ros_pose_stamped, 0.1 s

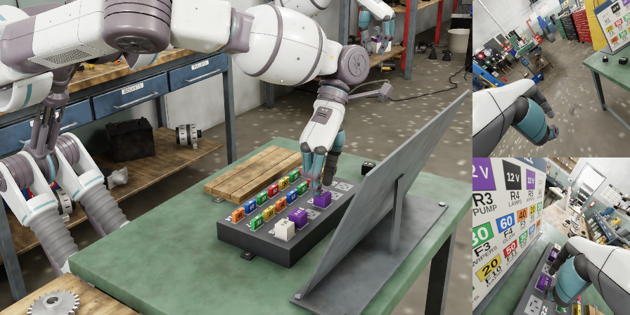R 778 50 96, -1 -1 -100, -3 -100 1, 15, tips 21 32 152, 23 79 155, 9 56 79. L 604 723 219, 1 0 -100, -100 4 -1, 8, tips 21 -38 153, 24 -78 155, 9 -55 92. Base. Camera 1239 -842 620, -55 72 -42, 81 59 -5
right_pose: {position: {x: 0.7775, y: 0.0497, z: 0.0960}, orientation: {x: 1.000, y: -0.015, z: -0.006, w: 0.003}}
right_gripper: {position: 0.0152}
right_thumb: {thumb_x: 0.0206, thumb_y: 0.0320, thumb_z: 0.1522}
right_index: {index_x: 0.0234, index_y: 0.0794, index_z: 0.1550}
right_middle: {middle_x: 0.0088, middle_y: 0.0560, middle_z: 0.0785}
left_pose: {position: {x: 0.6040, y: 0.7228, z: 0.2189}, orientation: {x: -0.691, y: 0.723, z: -0.003, w: 0.001}}
left_gripper: {position: 0.0077}
left_thumb: {thumb_x: 0.0210, thumb_y: -0.0381, thumb_z: 0.1530}
left_index: {index_x: 0.0236, index_y: -0.0780, index_z: 0.1552}
left_middle: {middle_x: 0.0090, middle_y: -0.0545, middle_z: 0.0923}
base: {forward: 0.0000, left: 0.0000, turn_left: 0.000}

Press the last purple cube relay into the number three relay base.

right_pose: {position: {x: 0.7774, y: 0.0597, z: 0.1030}, orientation: {x: 0.998, y: 0.064, z: -0.006, w: 0.004}}
right_gripper: {position: 0.0248}
right_thumb: {thumb_x: 0.0216, thumb_y: 0.0260, thumb_z: 0.1532}
right_index: {index_x: 0.0224, index_y: 0.0884, index_z: 0.1550}
right_middle: {middle_x: 0.0088, middle_y: 0.0540, middle_z: 0.0875}
left_pose: {position: {x: 0.6040, y: 0.7227, z: 0.2186}, orientation: {x: -0.691, y: 0.723, z: -0.003, w: 0.001}}
left_gripper: {position: 0.0075}
left_thumb: {thumb_x: 0.0211, thumb_y: -0.0383, thumb_z: 0.1523}
left_index: {index_x: 0.0233, index_y: -0.0779, index_z: 0.1551}
left_middle: {middle_x: 0.0090, middle_y: -0.0543, middle_z: 0.0916}
base: {forward: -0.0001, left: 0.0000, turn_left: 0.000}
